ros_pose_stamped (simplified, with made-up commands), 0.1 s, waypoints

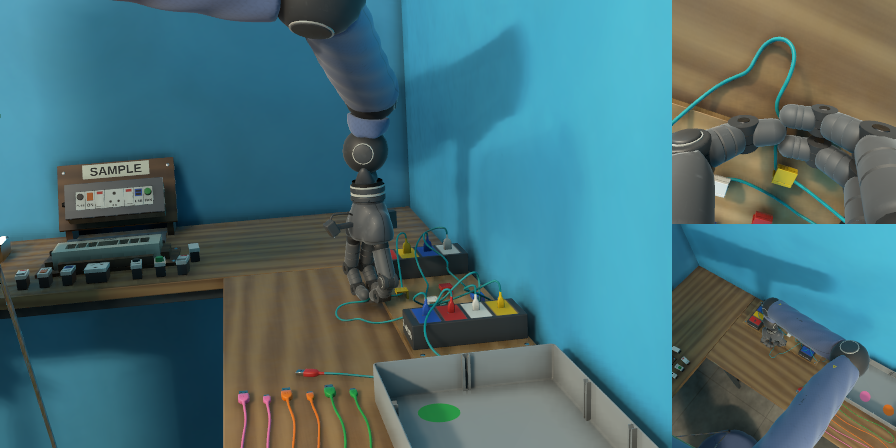R 758 -29 20, 0 0 -100, -16 99 0, 0, tips 0 -10 159, 15 5 160, -15 6 160. Base. Camera 338 -1481 537, 23 94 -24, 96 -26 -6
pose: {position: {x: 0.7581, y: -0.0286, z: 0.0203}, orientation: {x: 0.081, y: -0.997, z: 0.002, w: 0.000}}
gripper: {position: 0.0000}
thumb: {thumb_x: 0.0000, thumb_y: -0.0097, thumb_z: 0.1587}
index: {index_x: 0.0152, index_y: 0.0055, index_z: 0.1600}
middle: {middle_x: -0.0152, middle_y: 0.0056, middle_z: 0.1600}
base: {forward: 0.0000, left: 0.0000, turn_left: 0.000}

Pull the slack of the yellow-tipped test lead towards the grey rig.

pose: {position: {x: 0.7582, y: -0.0328, z: 0.0203}, orientation: {x: 0.107, y: -0.994, z: 0.002, w: 0.001}}
thumb: {thumb_x: 0.0000, thumb_y: -0.0061, thumb_z: 0.1565}
index: {index_x: 0.0152, index_y: 0.0030, index_z: 0.1588}
middle: {middle_x: -0.0152, middle_y: 0.0033, middle_z: 0.1588}
base: {forward: 0.0000, left: 0.0000, turn_left: -0.001}
